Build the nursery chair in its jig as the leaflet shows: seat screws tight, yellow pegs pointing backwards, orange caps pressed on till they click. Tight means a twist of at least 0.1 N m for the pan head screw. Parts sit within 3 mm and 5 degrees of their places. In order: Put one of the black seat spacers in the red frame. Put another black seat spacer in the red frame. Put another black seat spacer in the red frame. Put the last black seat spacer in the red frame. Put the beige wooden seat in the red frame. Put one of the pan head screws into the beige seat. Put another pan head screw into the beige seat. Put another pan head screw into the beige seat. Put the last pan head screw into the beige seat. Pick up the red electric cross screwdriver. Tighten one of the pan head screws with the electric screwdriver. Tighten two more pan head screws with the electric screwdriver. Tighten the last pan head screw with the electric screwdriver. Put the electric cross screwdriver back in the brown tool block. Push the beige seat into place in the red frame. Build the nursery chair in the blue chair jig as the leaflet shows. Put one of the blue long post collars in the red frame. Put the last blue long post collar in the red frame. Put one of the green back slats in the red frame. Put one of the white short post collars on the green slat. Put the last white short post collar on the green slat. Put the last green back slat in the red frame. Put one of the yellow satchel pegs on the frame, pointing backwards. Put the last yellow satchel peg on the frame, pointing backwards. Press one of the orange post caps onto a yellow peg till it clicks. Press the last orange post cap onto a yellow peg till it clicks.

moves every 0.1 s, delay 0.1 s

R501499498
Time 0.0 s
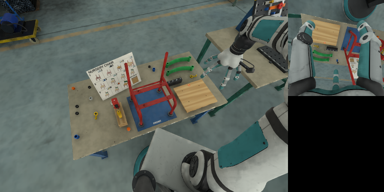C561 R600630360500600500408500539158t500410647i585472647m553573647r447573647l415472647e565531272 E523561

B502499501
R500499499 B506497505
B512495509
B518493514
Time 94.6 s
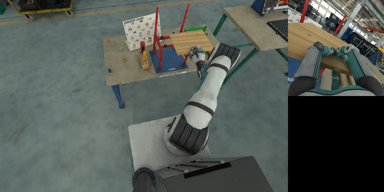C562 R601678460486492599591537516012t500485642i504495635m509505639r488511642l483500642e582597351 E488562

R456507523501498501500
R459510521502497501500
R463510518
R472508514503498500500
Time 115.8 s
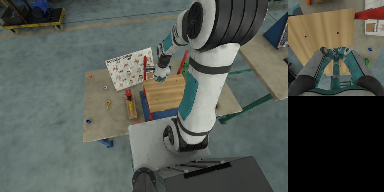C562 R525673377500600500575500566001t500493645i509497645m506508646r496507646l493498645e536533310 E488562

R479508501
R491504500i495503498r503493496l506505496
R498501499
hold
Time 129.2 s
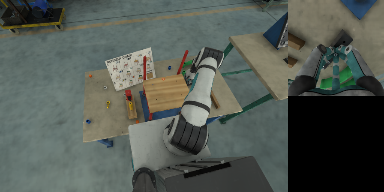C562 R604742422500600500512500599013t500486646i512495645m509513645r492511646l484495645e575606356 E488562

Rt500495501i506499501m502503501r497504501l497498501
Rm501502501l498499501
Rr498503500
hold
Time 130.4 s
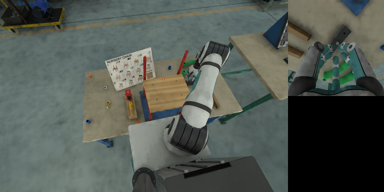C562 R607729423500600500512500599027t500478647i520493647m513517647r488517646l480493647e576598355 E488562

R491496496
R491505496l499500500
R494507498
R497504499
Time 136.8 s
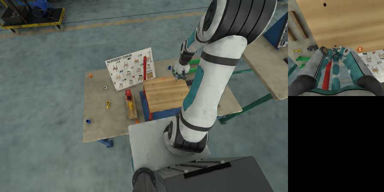C562 R560677386500600500443500582000t500492646i508498645m504506646r495507645l492497646e548538319 E488562

hold
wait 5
R501499499500499500500
hold
R500498499i495502497m494492494r504495497l509503495
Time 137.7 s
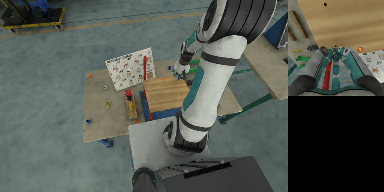C562 R561677386500600500442500582000t500492646i508498645m504506646r495507645l492497646e548538319 E488562

hold
R500499499
hold
R501501499
R501506500
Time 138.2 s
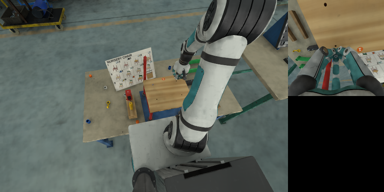C562 R560677386500600500442500582000t500492646i508498645m504506646r495507646l492497646e548538319 E488562

R501511500501501500500
R501514500
R501514499
R501511499
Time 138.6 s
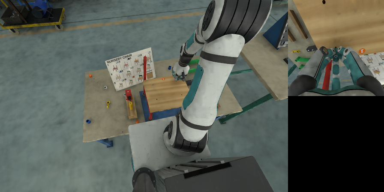C562 R561682386500600500443500582000t500492646i508498645m504506646r495507646l492497646e549540322 E488562

R501508499
R500505499
R500503499
R500501499
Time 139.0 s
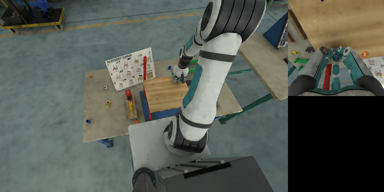C562 R561686386500600501443500582000t500492646i508498645m504506646r495507646l492497646e549542325 E488562

hold
R501500499
Rt500504498i496501499m496494496r503496498l507503496
Rt500501499i499500499m498498498r501499499l502501498
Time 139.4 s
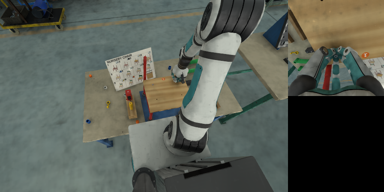C562 R561686386500600501443500582000t500492646i508498645m504506646r495507646l492497646e549542325 E488562

R500499499t500499500i500500499m500501500r500501500l499500500
Ri501500499
Rt500499500m500501500r499501500l499500500
Ri501500500m501501500
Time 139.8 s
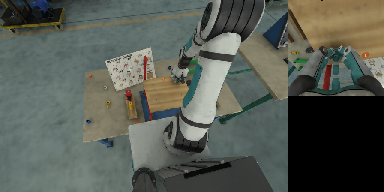C562 R561686386500600501443500582003t500490646i509497645m505508646r494508646l491497646e549542325 E488562

Rt500497499i503499500m502502499r498503499l497499499
Rt500497500m502503500r498503500l497499500
Rt500497500m502503500l497499500
Rt500498501i502499501l497499501
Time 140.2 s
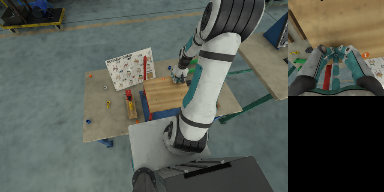C562 R561686386500600501443500582009t500488646i511497645m507510646r493510646l488496646e549542325 E488562

Ri502499501m501502500
Rt500499500
Rt500499500r499501500
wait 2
Rt500498500i503499500m502502500r498502500l498499500
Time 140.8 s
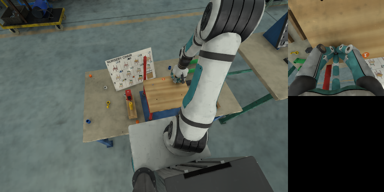C562 R561686386500600501443500582014t500485646i514496646m508512646r491512646l486495647e549542325 E488562

Rt500494500i506498500m504504500r497505500l494498500
Rm504505501r496505501
Ri505498501
Rt500498500
hold
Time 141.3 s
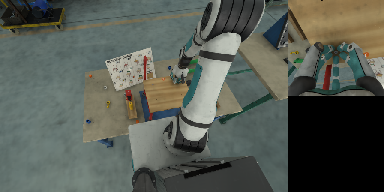C562 R561686386500600501443500582025t500480646i519494646m512516647r488516646l481494646e549542325 E488562

R500498499
R500492499
R501484498
R506479493500499500500
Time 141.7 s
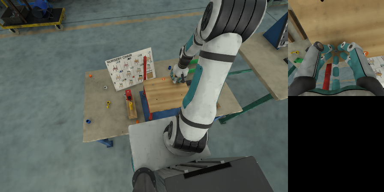C562 R561684386500600501443500582026t500479646i520493647m512517647r487517647l480493647e549541324 E488562

R512479488500498500500
R521484489500496500500
R529491493499495500500l499500500
R539501501499494500500
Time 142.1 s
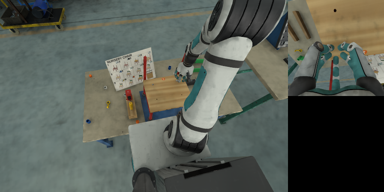C562 R568677382500600501439500579026t500479646i520493647m512517647r487517647l480493647e550537318 E488562

R546510509500493500500
R546519515500492500500
R541526519500491500500
R534532523500490499500
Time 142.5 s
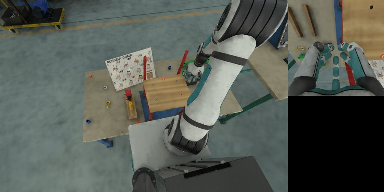C562 R586682387499600500431500572026t500479646i520493647m512517647r487517647l479493647e559542323 E488562

R529535527500490499500t500499501i501500500m501501500r499501500l499500500
R525536529501490499500
R523537530501491499500t500499500
R521537531501491499500
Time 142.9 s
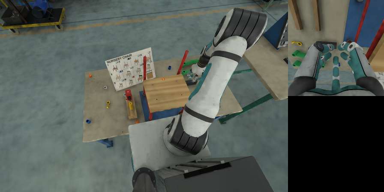C562 R598698399500600500421500561028t500478647i521493647m513518647r487518647l479493647e568557336 E488562

R519537532501490500500t500499500i501500500r500501500
R519537532501491500500
R519538531501492499500
R518536529501493499500
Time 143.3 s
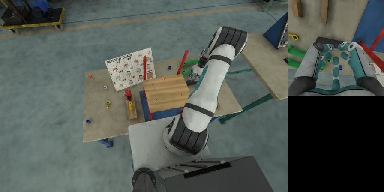C562 R608714413499600499413500550029t500477647i522493647m513518647r487518647l479493647e575577347 E488562

R516533527501494499500
R511526521501496499500
R507518513501498500500
R503507506
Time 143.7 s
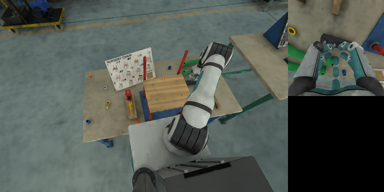C562 R614728423500600499410500543030t500477647i522493647m513518647r487519647l478493647e579598353 E488562

R500501501
R499499500501500499500
R499499499
hold
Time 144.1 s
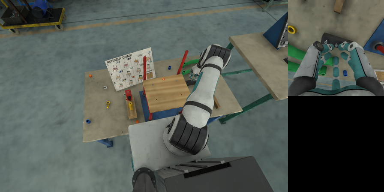C562 R614729424500600500410500543030t500477647i522493647m513518647r487519647l478493647e579601354 E488562

hold
R499499499
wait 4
R499498499
hold
hold
R499499499
hold
R499500499t500502500i498500500m499498500r501498500l502500500
R499508499500499500500t500502499i498501499m498498499r501498499l502500499
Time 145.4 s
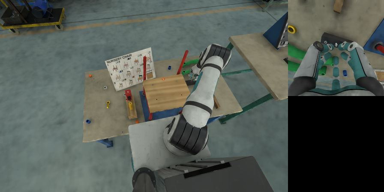C562 R614729424500600500410500543030t500477647i522493647m513518647r487519647l478493647e579601354 E488562

R499516499t500505498i493502497m495494497r504494497l507502497
R499520499t500503500i497501500m498498500r502498500l503501500
R499520499t500501500i499500500m500499500r501500500l500501500
R499516499t500503499i496501499m498497499r502497499l503501499
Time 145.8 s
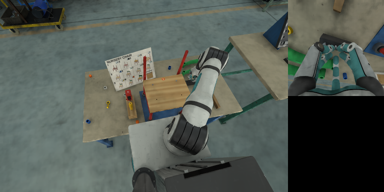C562 R614735424500600500409500542020t500481646i517495645m510514645r489515645l483494645e579606354 E488562

R500511499t500501501i499500501m500499501r501499501l501500501
R500507499t500501499i498501499m499498499r501498499l502500499
R500503499t500504498i495502497m497495497r503495497l505502497
R499501499t500500501i500500501m499500500r499500500l499500500
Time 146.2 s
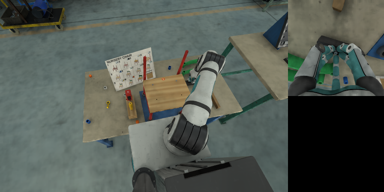C562 R614741424500600500409500542018t500482646i516495646m510513646r490514646l484495646e579612355 E488562

Rt500502500i497501499m498497499r502497499l503501499
Rt500504499i494502498m497496498r503496498l505502498
Rt500500501i501500501m501501502r499502502l497499502
Rt500502501i499500502m500500502r500501502l499500502
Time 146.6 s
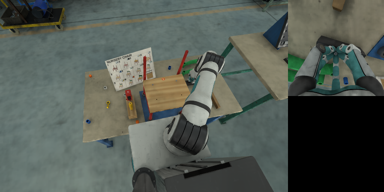C562 R614742424500600500409500542011t500485645i513496645m507510644r492511644l487496644e579612355 E488562

Rt500502501i504499502m502503502r500500502l495498502
Rt500505500r502497501l497499501
Rt500505500r502497500
Rt500505500r503496500
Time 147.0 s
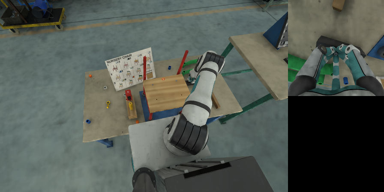C562 R614742424500600500409500542011t500488646i514496646m509512646r492511647l484495646e579612355 E488562

Rt500502498i496501498m498497498r502497497l503501498
Rt500504497i491503496m495493496r505493495l508502497
Rt500504496i490503495m494491495r505493494l509503496
Rt500505497m495493496r504495496
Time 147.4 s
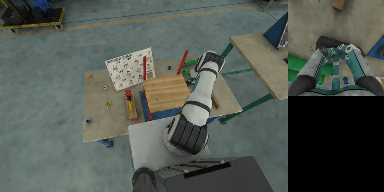C562 R614742424500600500409500542007t500491646i513496645m508511646r494508645l485495645e579612355 E488562

Rr503496497
Ri496501498
Rt500502499i499500500m499499499r501497499l502501499
hold
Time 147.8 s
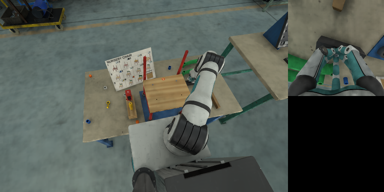C562 R614742424500600500409500542002t500492645i509497644m505508644r495507644l488496644e579612355 E488562

Ri499501500
hold
hold
Rt500501499i499500499m499499499r500498499l501500499
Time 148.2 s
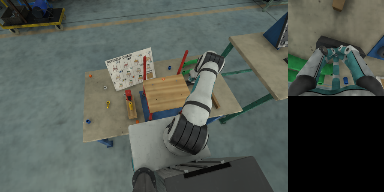C562 R614742424500600500409500542002t500492645i510497645m506509644r495507645l487496645e579612355 E488562

Rt500499500i500499500m500499500r500499500l501500500
Ri501500500m500501500r500501500l499500500
Ri501500500m501501500r500501500
Rt500499500i502500500r499501500l499500500
